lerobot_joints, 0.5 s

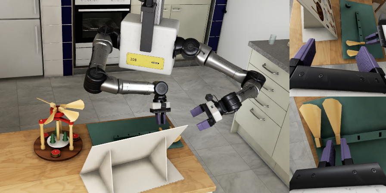R joints 77 -2 -103 111 -131 83 90, 354 149 80, 37 20 -91, 48 -88 0, 16. L joints 36 72 -35 108 120 -57 129, 485 322 212, 27 -79 -55, -93 -35 5, 94. Torso joints 472. Base. Camera 1898 264 1101, -86 -12 -50, -18 98 9
{"right_j1.pos": 77.3, "right_j2.pos": -2.2, "right_j3.pos": -102.5, "right_j4.pos": 111.3, "right_j5.pos": -131.4, "right_j6.pos": 83.2, "right_j7.pos": 90.1, "right_grip.pos": 17, "left_j1.pos": 35.9, "left_j2.pos": 72.2, "left_j3.pos": -35.3, "left_j4.pos": 108.4, "left_j5.pos": 120.1, "left_j6.pos": -56.6, "left_j7.pos": 128.9, "left_grip.pos": 100, "t1.pos": 471.8, "forward.pos": 0.0, "left.pos": 0.0, "turn_left.pos": 0.0}

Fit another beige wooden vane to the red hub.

{"right_j1.pos": 76.1, "right_j2.pos": -2.8, "right_j3.pos": -103.3, "right_j4.pos": 106.4, "right_j5.pos": -132.3, "right_j6.pos": 80.2, "right_j7.pos": 87.2, "right_grip.pos": 28, "left_j1.pos": 35.9, "left_j2.pos": 72.2, "left_j3.pos": -35.3, "left_j4.pos": 108.4, "left_j5.pos": 120.1, "left_j6.pos": -56.6, "left_j7.pos": 128.9, "left_grip.pos": 100, "t1.pos": 471.7, "forward.pos": 0.2, "left.pos": 0.1, "turn_left.pos": 0.0}
